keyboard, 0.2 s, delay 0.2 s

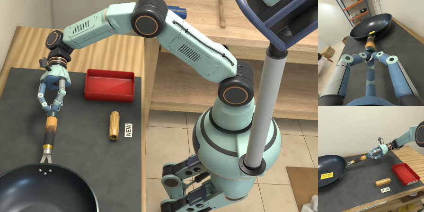R -212 968 885, 5 26 -96, -63 76 17, 0, tips 0 -11 146, 6 5 146, -4 1 144. Base. Camera 1102, 9 72 69, 99 -13 0

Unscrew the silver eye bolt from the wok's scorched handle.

> r1 k1 q6 j23 z17 index -1 -1 -1 middle 1 -1 -1
